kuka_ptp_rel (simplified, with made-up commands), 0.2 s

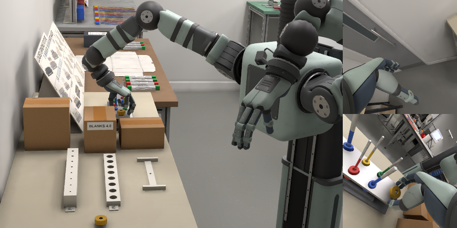R joints 129 39 -21 75 50 -76 124, 299 -537 65, 0 0 -100, -86 51 0, 42, tips 13 12 104, 20 66 105, 5 67 105, -8 34 55. L joints 166 55 44 99 80 -13 -43, 471 381 329, -1 0 -100, -97 -23 1, 81, tips 13 10 103, 18 -89 104, 3 -89 105, -11 -90 102. Torso joints 727. Base. Camera 1135 1159 718, -49 -80 -33, -86 51 4

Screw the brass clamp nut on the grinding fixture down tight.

R: PTP_REL {A1 1.23, A2 -6.76, A3 -2.26, A4 9.04, A5 -4.51, A6 11.58, A7 -11.71}
R: GRIP(42.3)
L: PTP_REL {A1 0.05, A2 0.04, A3 0.00, A4 0.04, A5 0.04, A6 0.00, A7 -0.01}
